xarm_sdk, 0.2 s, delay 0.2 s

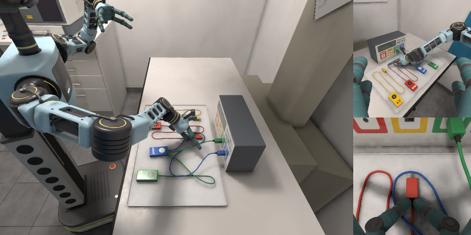R 599 -265 833, 66 -23 -72, -33 -94 0, 112, tips 19 -92 115, 19 92 115, -19 9 131, -19 -9 131. L 369 133 1218, 33 -90 -29, -92 -38 10, 112, tips 19 66 131, 19 -66 131, -19 -66 131, -19 66 131. Base. Camera 314 -766 1457, 26 69 -67, 94 -35 1
right.set_servo_cartesian([598.6, -265.1, 832.8, -179.9, -44.3, -19.3])
right.set_gripper_position(850)
right.move_thumb(18.6, -92.2, 115.2)
right.move_index(18.6, 91.8, 115.1)
right.move_middle(-18.6, 9.0, 130.8)
right.move_ring(-18.6, -9.0, 130.7)
left.set_servo_cartesian([369.2, 133.2, 1218.2, 160.7, -72.0, -49.4])
left.set_gripper_position(850)
left.move_thumb(18.6, 66.1, 131.0)
left.move_index(18.6, -66.2, 131.0)
left.move_middle(-18.6, -66.2, 131.0)
left.move_ring(-18.6, 66.1, 131.0)
base.move(0.0, 0.0, 0.0)

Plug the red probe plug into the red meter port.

right.set_servo_cartesian([598.7, -264.4, 848.3, -179.9, -44.3, -19.3])
right.move_thumb(18.6, -92.4, 115.2)
right.move_index(18.6, 91.7, 115.3)
right.move_middle(-18.6, -4.6, 125.0)
right.move_ring(-18.6, 4.5, 125.0)
left.set_servo_cartesian([369.2, 133.1, 1218.2, 160.6, -71.9, -49.4])
